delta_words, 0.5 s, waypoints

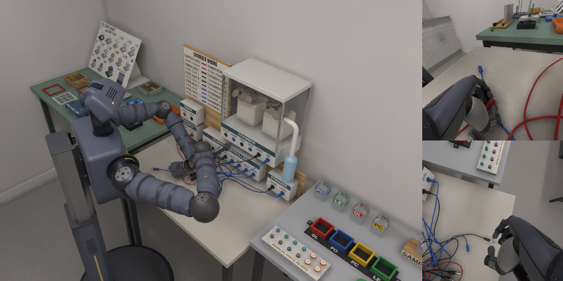R 3 1103 1152, -14 78 61, 38 61 -69, 9, tips 18 30 106, 18 64 108, 7 43 74, -10 40 66, -22 39 60. L -160 1336 1470, 4 87 49, 100 0 -7, 8, tips 19 -31 107, 18 -63 108, 6 -44 75, -10 -40 66, -21 -40 59. Base. Camera 2133, 1 61 79, 100 -1 0

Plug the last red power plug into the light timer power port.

R right 0 tipaway 0 open 1t500501500i501499500m500501499r500500500l500501499 L left 1 down 2 near 4 tipaway 0 close 1t499500500i500499500m500500501l500500500
